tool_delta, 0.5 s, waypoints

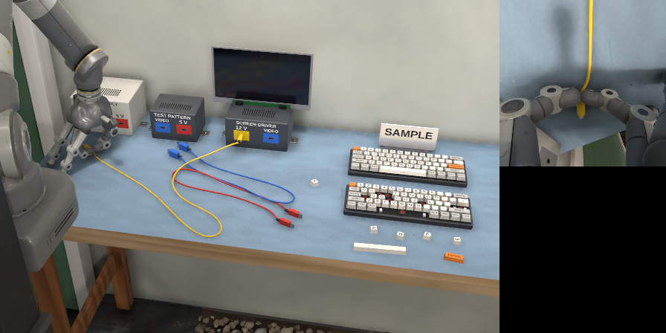R -425 998 1453, -9 100 1, -69 -6 -72, 0, tips 0 -15 157, 30 113 166, 0 7 159, -30 108 170. Camera 1822, 0 58 81, 100 0 0

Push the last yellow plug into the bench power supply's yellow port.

R498501471501500501500t500504499i500500501m500495498r500505497
